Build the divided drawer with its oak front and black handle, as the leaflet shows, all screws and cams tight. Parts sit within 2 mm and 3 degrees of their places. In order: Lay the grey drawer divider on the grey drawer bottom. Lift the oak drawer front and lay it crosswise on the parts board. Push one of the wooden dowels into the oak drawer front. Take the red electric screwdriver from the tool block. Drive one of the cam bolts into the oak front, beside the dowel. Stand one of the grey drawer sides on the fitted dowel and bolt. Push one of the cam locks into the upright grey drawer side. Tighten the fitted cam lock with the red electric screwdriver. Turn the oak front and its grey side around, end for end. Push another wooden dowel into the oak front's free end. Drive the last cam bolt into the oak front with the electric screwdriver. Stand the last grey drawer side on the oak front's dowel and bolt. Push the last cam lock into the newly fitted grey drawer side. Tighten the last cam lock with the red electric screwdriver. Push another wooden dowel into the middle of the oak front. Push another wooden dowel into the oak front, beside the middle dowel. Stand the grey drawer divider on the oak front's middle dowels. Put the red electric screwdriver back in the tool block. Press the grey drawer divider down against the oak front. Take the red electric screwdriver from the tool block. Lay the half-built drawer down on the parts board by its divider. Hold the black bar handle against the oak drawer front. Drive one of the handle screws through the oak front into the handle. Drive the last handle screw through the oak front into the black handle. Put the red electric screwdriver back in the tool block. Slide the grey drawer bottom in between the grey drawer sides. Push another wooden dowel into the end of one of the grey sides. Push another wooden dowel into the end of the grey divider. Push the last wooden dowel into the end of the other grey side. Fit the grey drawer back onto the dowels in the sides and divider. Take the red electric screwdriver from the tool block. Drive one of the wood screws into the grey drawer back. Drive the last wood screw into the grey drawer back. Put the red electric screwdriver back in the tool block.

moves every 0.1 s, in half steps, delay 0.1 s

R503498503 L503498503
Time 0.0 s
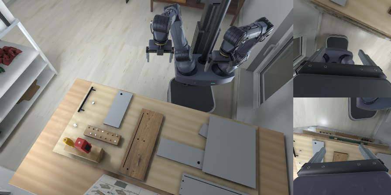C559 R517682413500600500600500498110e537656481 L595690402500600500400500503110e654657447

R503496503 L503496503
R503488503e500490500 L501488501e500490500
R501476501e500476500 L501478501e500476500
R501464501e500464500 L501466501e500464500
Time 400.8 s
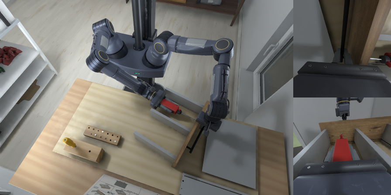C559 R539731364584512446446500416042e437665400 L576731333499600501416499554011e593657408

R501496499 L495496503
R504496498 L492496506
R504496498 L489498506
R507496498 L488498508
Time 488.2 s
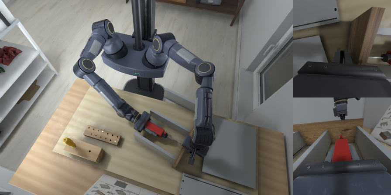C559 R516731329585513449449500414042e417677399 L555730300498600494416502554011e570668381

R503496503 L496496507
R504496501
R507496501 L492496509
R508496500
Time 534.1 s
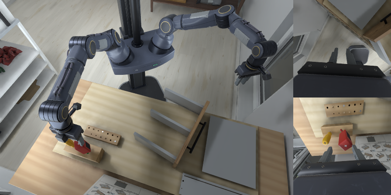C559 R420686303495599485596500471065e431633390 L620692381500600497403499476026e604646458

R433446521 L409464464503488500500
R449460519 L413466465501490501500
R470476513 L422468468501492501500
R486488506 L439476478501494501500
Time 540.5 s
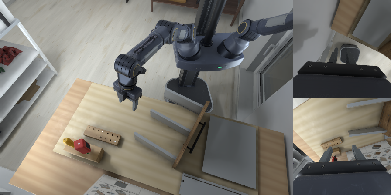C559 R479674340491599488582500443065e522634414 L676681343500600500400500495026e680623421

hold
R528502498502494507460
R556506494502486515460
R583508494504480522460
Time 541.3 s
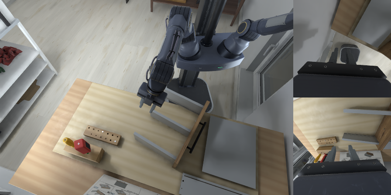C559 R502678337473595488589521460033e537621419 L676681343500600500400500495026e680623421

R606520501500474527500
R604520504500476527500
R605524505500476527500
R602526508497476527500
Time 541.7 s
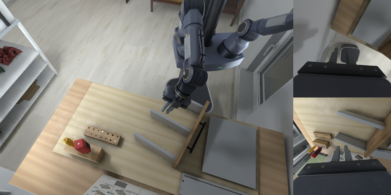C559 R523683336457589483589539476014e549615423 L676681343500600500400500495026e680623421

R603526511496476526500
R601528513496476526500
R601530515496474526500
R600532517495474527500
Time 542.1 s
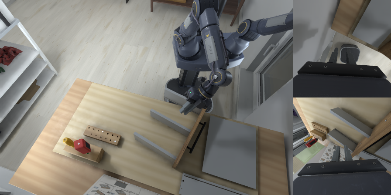C559 R545689337445578472583555491014e562613425 L676681343500600500400500495026e680623421

R597532520493476526500
R599536521493474526500
R596538524492474525500
R595544526490474526500
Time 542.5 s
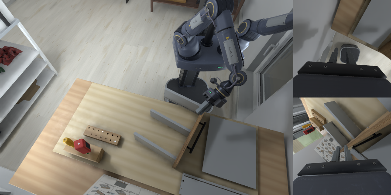C559 R565696340438566458572570503014e578614427 L676681343500600500400500495026e680623421

R592546529490474526500
R588548527490474526500
R587550529489474525500
R586554533489474525500
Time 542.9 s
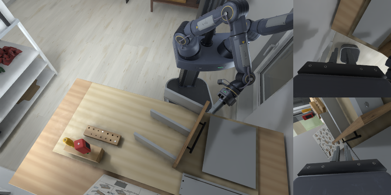C559 R585706345436550442556583509014e597620430 L676681343500600500400500495026e680623421

R581552532489474525500
R580554534489472525500
R577556534487472523500
R576558532487472523500
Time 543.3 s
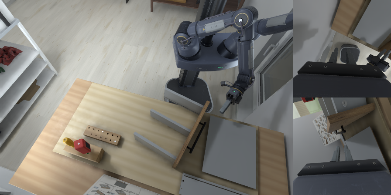C559 R602717351441533426537592511014e616632436 L676681343500600500400500495026e680623421

R571556528487474523500
R568556526487474523500
R562556523487474521500
R558558519486472522500e541590526
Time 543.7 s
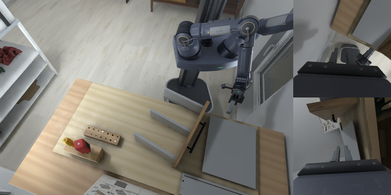C559 R618729356452517414519598508014e631650443 L676681343500600500400500495026e680623421

R553556512486472522500e530588511
R543550503488476519500e517574493
R529538491491482516500e509562490
R510524477494488510500e502542486
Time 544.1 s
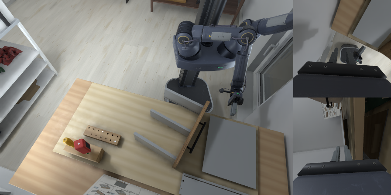C559 R628740357466503406503600502014e638667446 L676681343500600500400500495026e680623421

R498508469
R493500478
hold
hold
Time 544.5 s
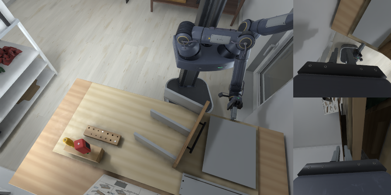C559 R628743352470499405500600500014e638673443 L676681343500600500400500495026e680623421

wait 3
R496498502
R494498500
hold
hold
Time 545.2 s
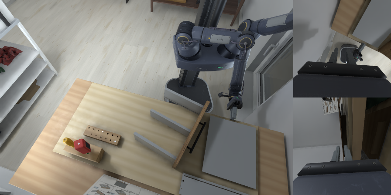C559 R628743352470500405500600500014e638673443 L676681343500600500400500495026e680623421

R499498501
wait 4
R497498489
R494498476
R491498468
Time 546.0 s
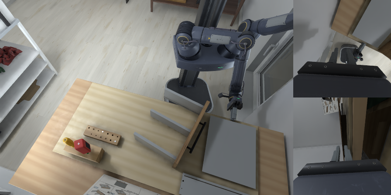C559 R628742351470500405500600500014e638673442 L676681343500600500400500495026e680623421

R488498468
R488498471
R489500474
R492500482
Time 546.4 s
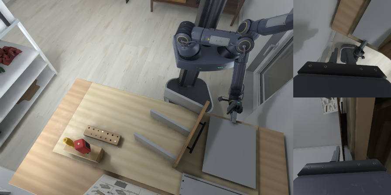C559 R626742344470500405500600500014e636674438 L676681343500600500400500495026e680623421

R497498495
hold
hold
R497498503500502500486
hold
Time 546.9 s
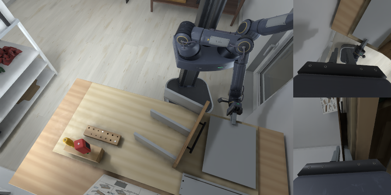C559 R625743342470500405500600500014e635675437 L676681343500600500400500495026e680623421

R499498501500500500500
hold
hold
hold
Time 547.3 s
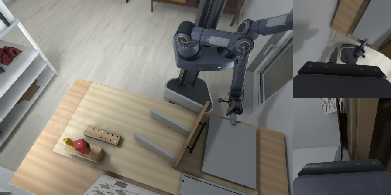C559 R625743342470500405500600500003e635675437 L676681343500600500400500495026e680623421

hold
hold
R499476501
R499454501
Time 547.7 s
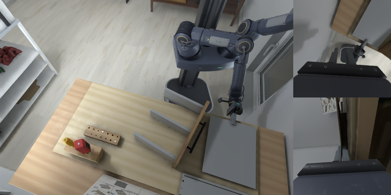C559 R625742342470500405500600500003e635675437 L676681343500600500400500495026e680623421

R499438501
R496438502
R487424494497498503500
R477412487500498503500
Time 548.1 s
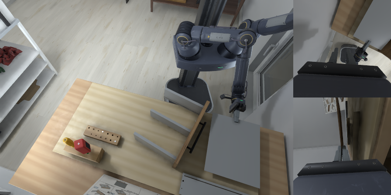C559 R625731342470501405500600501003e635665439 L676681343500600500400500495026e680623421

R465402485500498503500
R454402491500498503500
R436412502500498503500
R424426516
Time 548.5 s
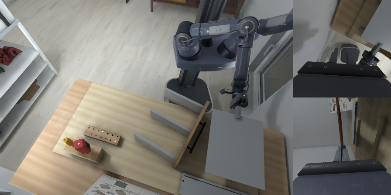C559 R617712340473504404498600504003e630648441 L676681343500600500400500495026e680623421

R411440528499502499500
R403452537
R400462543494504498500
R403466545490506499500
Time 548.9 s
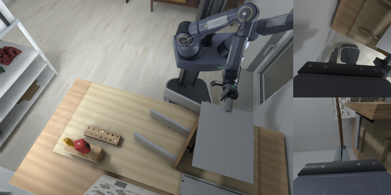C559 R599701346473505404499600505003e623634446 L676681343500600500400500495026e680623421

R413468546490506499500e485478508
R427474542492504500500e489480506
R453482528e496492504
R479492511494502500500e503498500
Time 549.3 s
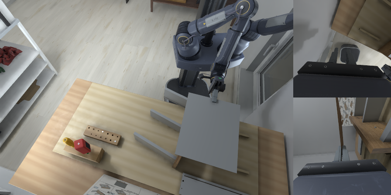C559 R583695356470500405500600501003e618628447 L676681343500600500400500495026e680623421

Re507504498
hold
hold
B500501495
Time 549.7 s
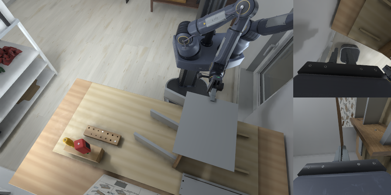C559 R582695356470500405500600500003e618628447 L676681343500600500400500495026e680623421

B500502487
B499504477
B499505467
B499507458
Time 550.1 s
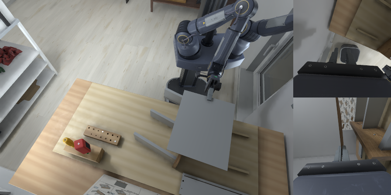C559 R577695357465500406500600500003e618628447 L670681340500600500400500500026e678623419

B499508448
B498509442
B498511435
B499512429
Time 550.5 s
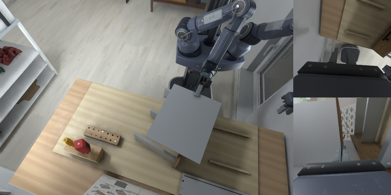C559 R561695364451500413500600500003e615628447 L650681333500600500401500515026e671623410

B499513421
B499513419
B498513418
B498513416
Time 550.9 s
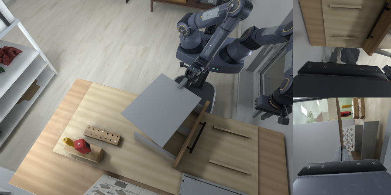C559 R539695379433500426500600500003e611628447 L619681328500600500407500537026e657623399

B498514415
B498514415
B499513416
B499512421
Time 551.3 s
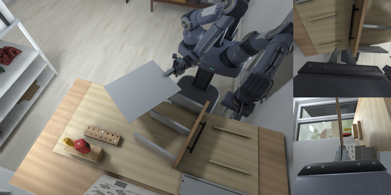C559 R520695400417500444500600500003e606628449 L585681331500600500419500558026e640623391

B499512427
B498512431
B498510439
B498509445
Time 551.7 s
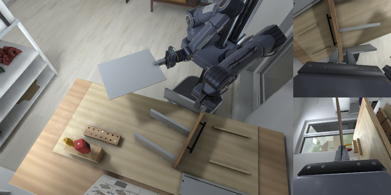C559 R508695421407500463500600500003e602628451 L558681340500600500433500574026e623623387

B499507453
B499506462
B500504471
B500503482
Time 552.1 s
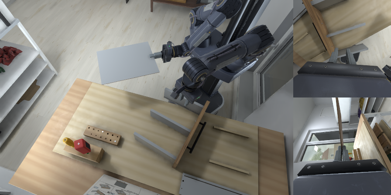C559 R503695435403500475500600500003e600628453 L542681348500600500443500582026e611623387

hold
hold
hold
hold
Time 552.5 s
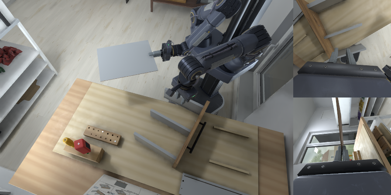C559 R503695437403500477500600500003e600628453 L540681350500600500444500583026e609623387

R497502497500496503500
R492506491502490504500
R485514481503480505500
R481520473505474507500
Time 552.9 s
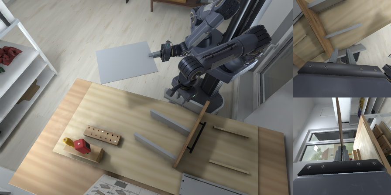C559 R501696435404499472499600501003e598629452 L540681350500600500444500583026e609623387

R475528467506468508500
R475528465506468508500
R475532465506466508500
R478530464505466507500
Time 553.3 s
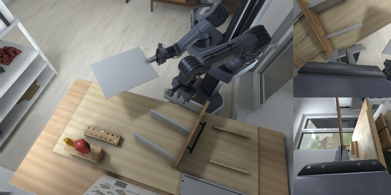C559 R496702428414498450494600506003e588636447 L539681350500600500444500583026e609623387

R481524473505472507500
R485520481504480504500e484550475
R485522487504482504500e544608448
R486518482502480504500e587672435
